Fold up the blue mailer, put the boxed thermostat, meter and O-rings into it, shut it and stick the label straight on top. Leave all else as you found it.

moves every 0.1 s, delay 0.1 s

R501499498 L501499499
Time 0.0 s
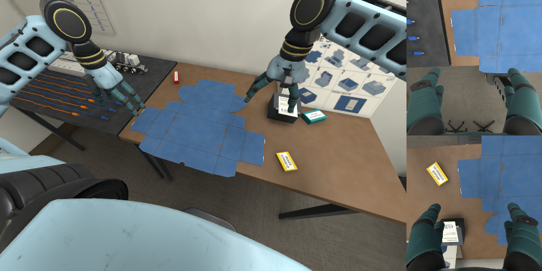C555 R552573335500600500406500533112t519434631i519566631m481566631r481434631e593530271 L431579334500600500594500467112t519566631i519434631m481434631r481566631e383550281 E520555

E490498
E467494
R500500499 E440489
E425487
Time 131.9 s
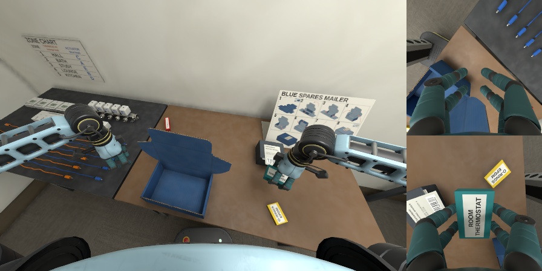C551 R570625300500600500451500413052t519466631i519535631m481534631r481466631e627552252 L420620312500600499449500586022t519519631i519481631m481481631r481519631e375557251 E500552

B488512492
B480521486
B473528481
B466535477
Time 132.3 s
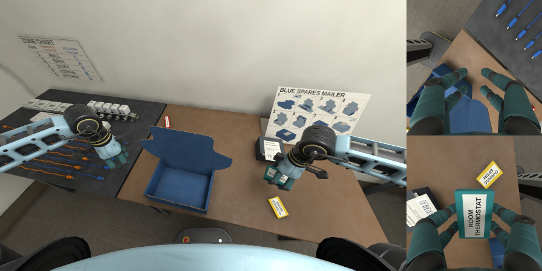C552 R570625299500600499451499413052t519466631i519535631m481534631r481466631e625552250 L420620311499600499449500586022t519519631i519481631m481481631r481519631e374557249 E500552

B461540473
B458544471
B457546469
B456547469
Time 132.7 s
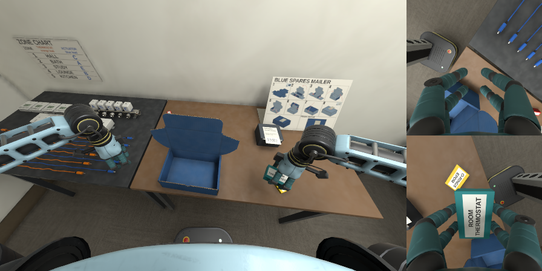C551 R570625300500600500451500413052t519466631i519535631m481534631r481466631e627552251 L420620312500600500449500586022t519519631i519481631m481481631r481519631e375557251 E500552

B457546470
B459543471
B463538474
B469532478
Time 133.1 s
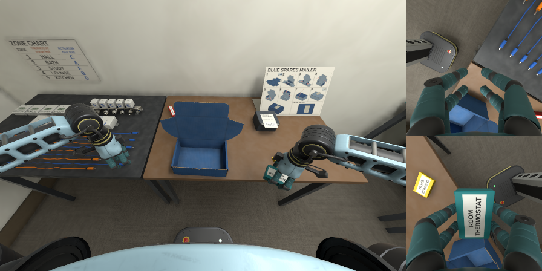C551 R570625300500600500451500413052t519466631i519535631m481534631r481466631e629552256 L421620313500600500449500586022t519519631i519481631m481481631r481519631e378557253 E500552

B476525483
B483518488
B491510493
hold
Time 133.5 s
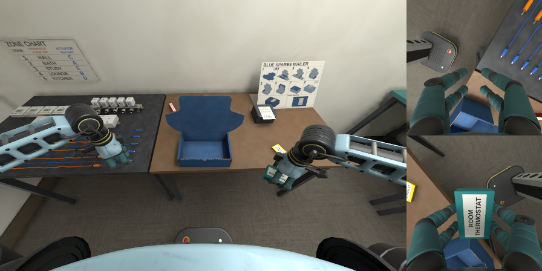C551 R571625300500600500451500413052t519466631i519535631m481534631r481466631e628552253 L421620313500600500449500586022t519519631i519481631m481481631r481519631e377557252 E500552

hold
hold
hold
hold
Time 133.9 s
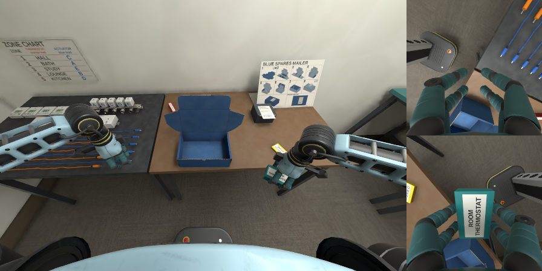C551 R570625300500600500451500413052t519466631i519535631m481534631r481466631e626552251 L420620312500600499449500586022t519519631i519481631m481481631r481519631e375557251 E500552

hold
hold
hold
hold
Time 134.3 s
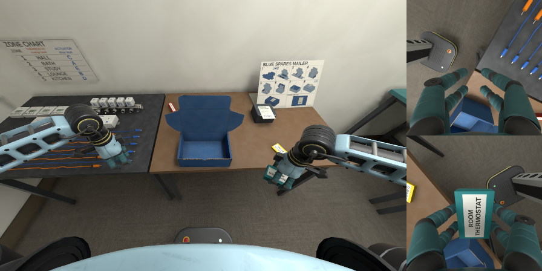C551 R570625300500600500451500413052t519466631i519535631m481534631r481466631e627552252 L420620312500600500449500586022t519519631i519481631m481481631r481519631e375557251 E500552

hold
R500499499
hold
R498500501500501500500
